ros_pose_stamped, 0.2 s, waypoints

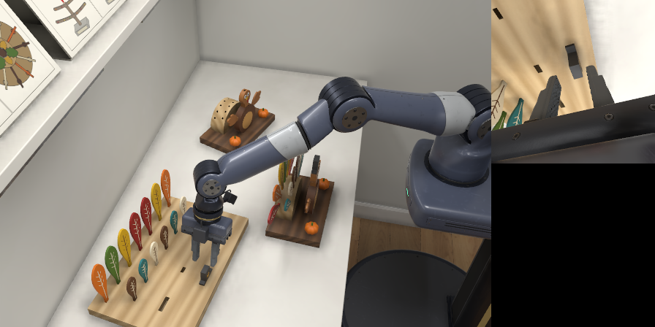R 648 373 89, 3 26 -96, -99 13 0, 36. Base. Camera 377 1083 1096, 17 -72 -68, -97 -23 0
pose: {position: {x: 0.6475, y: 0.3729, z: 0.0890}, orientation: {x: -0.653, y: 0.745, z: 0.088, w: 0.100}}
gripper: {position: 0.0362}
base: {forward: 0.0000, left: 0.0000, turn_left: 0.000}

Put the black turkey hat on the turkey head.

pose: {position: {x: 0.6464, y: 0.3869, z: 0.0483}, orientation: {x: -0.653, y: 0.745, z: 0.088, w: 0.099}}
base: {forward: 0.0000, left: -0.0007, turn_left: 0.000}
